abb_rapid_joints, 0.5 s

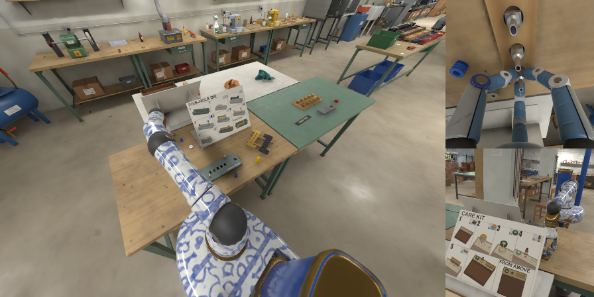R joints -1 75 -39 44 43 59 -63, 735 -152 35, 21 -4 -98, 81 57 15, 12, tips 0 -13 147, 13 7 147, -13 7 147. Torso joints 590. Base. Camera -7 94 761, 44 -48 -76, -74 -68 0
MoveAbsJ [-0.6,74.5,-38.6,44.4,43.4,58.7,-63.2], vmax, fine, tool0;
g_MoveTo 12.1;
Set_thumb [0.0,-13.0,146.7];
Set_index [12.6,7.3,146.6];
Set_middle [-12.7,7.2,146.5];
Set_torso [590.0];
Set_base [0.0,0.0,0.0];

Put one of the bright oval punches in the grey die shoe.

g_MoveTo 0.0;
Set_thumb [0.0,-4.1,143.4];
Set_index [1.7,1.2,141.4];
Set_middle [-2.4,0.8,141.2];
